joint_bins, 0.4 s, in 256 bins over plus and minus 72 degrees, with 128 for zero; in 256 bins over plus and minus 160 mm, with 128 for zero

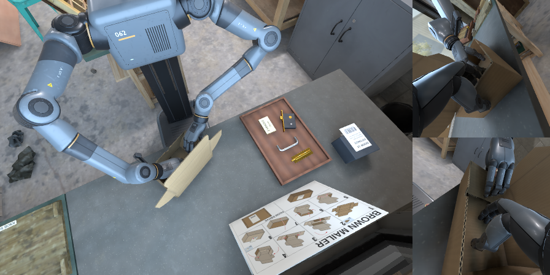R joints 85 44 -128 81 -5 32 67, 511 -65 819, 0 -1 -100, -15 99 -1, 51, tips 17 14 123, 27 81 125, 6 82 125, -16 80 121. L joints 33 62 -81 125 -8 -38 43, 448 60 850, 39 6 -92, -48 86 -15, 50, tips 16 -16 124, 27 -88 125, 6 -77 125, -15 -73 121. Torso joints 693. Base. Camera 770 67 1690, -38 5 -92, 30 95 -7

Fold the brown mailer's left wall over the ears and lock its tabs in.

128 128 128 128 128 128 128 145 128 128 128 128 128 128 128 127 128 128 128 128 130 125 125 128 131 119 126 106 128 125 127 127 133 128 128 128 128 128 128 128 128 128 128 128
